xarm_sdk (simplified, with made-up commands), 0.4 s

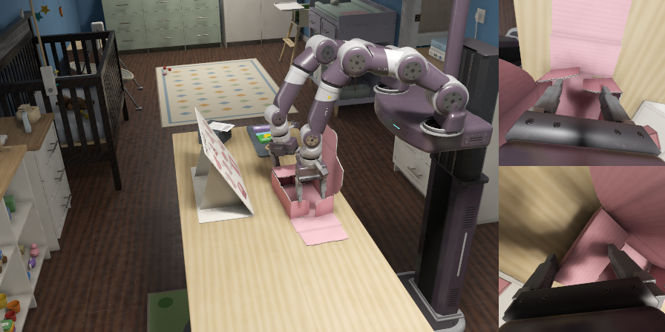R 480 -96 85, -24 -6 -97, -75 65 14, 94. L 458 119 82, -2 0 -100, 100 1 -2, 69. Base. Camera 874 1510 961, -13 -88 -47, -98 17 -4
right.set_servo_cartesian([480.0, -95.7, 85.5, 171.6, -11.4, -129.3])
right.set_gripper_position(847)
left.set_servo_cartesian([458.3, 118.6, 81.6, -178.9, 0.0, 90.4])
left.set_gripper_position(628)
base.move(0.0, 0.0, 0.0)

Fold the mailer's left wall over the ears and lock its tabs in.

right.set_servo_cartesian([479.5, -92.8, 81.9, 173.3, -9.9, -128.8])
right.set_gripper_position(846)
left.set_servo_cartesian([459.7, 118.7, 75.5, -178.3, 0.1, 90.2])
left.set_gripper_position(632)
